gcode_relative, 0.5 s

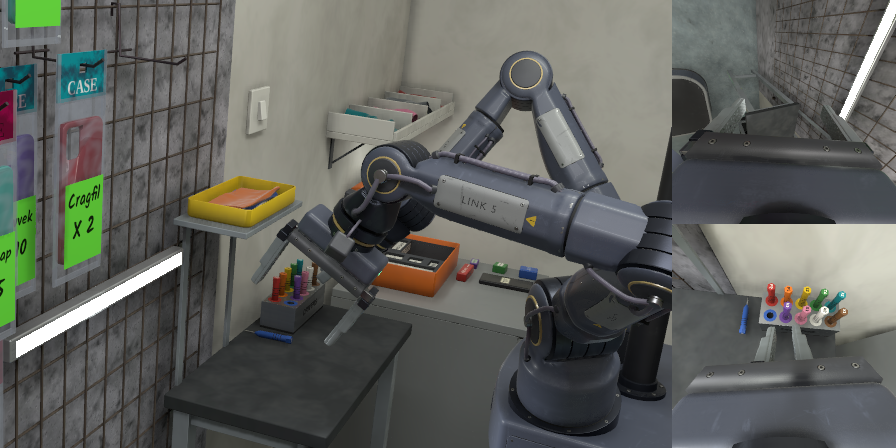R 574 -143 122, 69 5 -72, 21 -97 14, 23. L 372 432 290, 50 -2 -87, 86 7 50, 110. Base. Camera -66 1416 713, 36 -89 -28, -91 -40 10

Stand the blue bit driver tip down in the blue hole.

T1 G91 G1 X-12.2 Y7.1 Z3.9 A-13.1 B-0.2 C13.9 S22.6
